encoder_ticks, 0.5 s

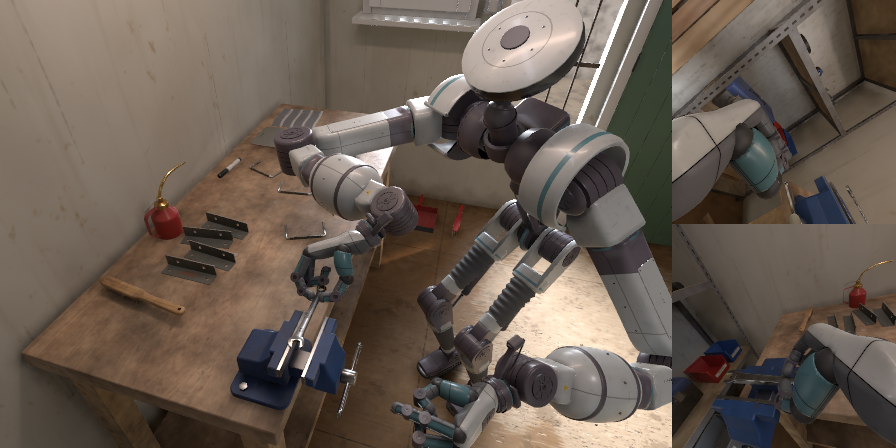R joints 112 22 -83 122 26 -104 152, 707 118 146, 55 51 -67, 68 -74 -1, 0, tips 25 42 133, 27 69 136, 9 56 79. L joints 14 43 14 130 12 -27 122, 666 376 106, 76 -64 -4, -64 -76 -2, 0, tips 29 -54 100, 26 -60 154, 8 -54 93. Torso joints 376. Camera 938 645 801, -37 -69 -62, -88 47 0
3319,2296,1102,3439,2341,862,3778,0,25,42,133,27,69,136,9,56,79,2212,2533,2206,3531,2180,1738,3433,0,29,-54,100,26,-60,154,8,-54,93,376

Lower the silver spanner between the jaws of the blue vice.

3295,2295,1075,3429,2325,872,3775,0,25,46,131,28,65,134,8,55,79,2212,2532,2205,3530,2179,1739,3432,0,29,-55,100,25,-60,154,8,-54,93,377
